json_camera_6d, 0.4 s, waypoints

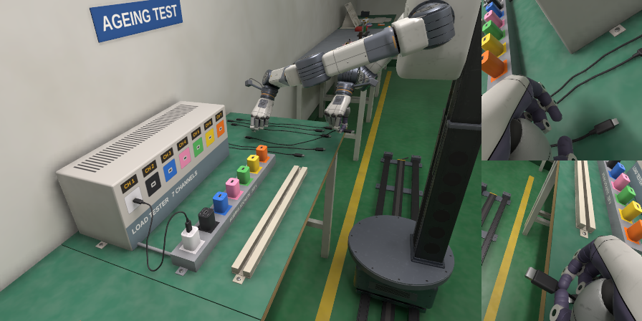R 380 -106 1228, 16 90 40, -67 40 -63, 0, tips 17 38 106, 19 52 108, 6 45 63, -10 42 56, -22 42 51. L 68 -126 1382, -5 85 53, 41 -46 78, 10, tips 18 -29 106, 18 -65 108, 6 -43 74, -10 -40 66, -22 -39 59. Base. Camera 608, -7 -87 -49
{"right": {"position": [0.380, -0.106, 1.228], "rotation": [0.730, 0.169, -0.662, -0.666, 0.397, -0.632], "gripper": 0.000, "thumb": [0.017, 0.038, 0.106], "index": [0.019, 0.052, 0.108], "middle": [0.006, 0.045, 0.063], "ring": [-0.010, 0.042, 0.056], "little": [-0.022, 0.042, 0.051]}, "left": {"position": [0.068, -0.126, 1.382], "rotation": [-0.909, -0.254, 0.330, 0.414, -0.463, 0.784], "gripper": 0.010, "thumb": [0.018, -0.029, 0.106], "index": [0.018, -0.065, 0.108], "middle": [0.006, -0.043, 0.074], "ring": [-0.010, -0.040, 0.066], "little": [-0.022, -0.039, 0.059]}, "base": [0.000, 0.000, 0.000]}

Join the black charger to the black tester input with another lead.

{"right": {"position": [0.380, -0.106, 1.228], "rotation": [0.730, 0.169, -0.662, -0.666, 0.397, -0.632], "gripper": 0.000, "thumb": [0.021, 0.060, 0.091], "index": [0.024, 0.031, 0.091], "middle": [0.006, 0.045, 0.063], "ring": [-0.010, 0.042, 0.056], "little": [-0.022, 0.041, 0.051]}, "left": {"position": [0.051, -0.092, 1.415], "rotation": [-0.881, -0.285, 0.377, 0.470, -0.457, 0.755], "gripper": 0.010, "thumb": [0.018, -0.029, 0.106], "index": [0.017, -0.065, 0.108], "middle": [0.006, -0.044, 0.074], "ring": [-0.010, -0.040, 0.066], "little": [-0.021, -0.039, 0.059]}, "base": [0.000, 0.000, 0.000]}
